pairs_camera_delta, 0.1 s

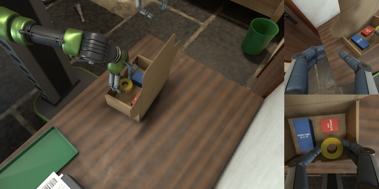R -65 -41 789, 15 64 76, -53 70 -49, 48, tips 0 -33 145, 12 32 146, -12 32 146. L 56 -318 779, 55 79 27, -83 53 15, 35, tips 0 27 145, 12 -25 147, -12 -26 147. Base. Camera 745, 1 -52 -86

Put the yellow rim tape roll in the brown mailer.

R: position x=+0 y=+24 z=+40 rotation rx=+0.0 ry=+0.1 rz=+0.0 grip=-15 thumb thumb_x=+0 thumb_y=+14 thumb_z=-3 index index_x=+0 index_y=-12 index_z=-2 middle middle_x=+0 middle_y=-12 middle_z=-2 | L: position x=+0 y=+0 z=+0 thumb thumb_x=+0 thumb_y=+0 thumb_z=+0 index index_x=+0 index_y=+0 index_z=+0 middle middle_x=+0 middle_y=+0 middle_z=+0 | base forward=+0 left=+0 turn_left=+0.0
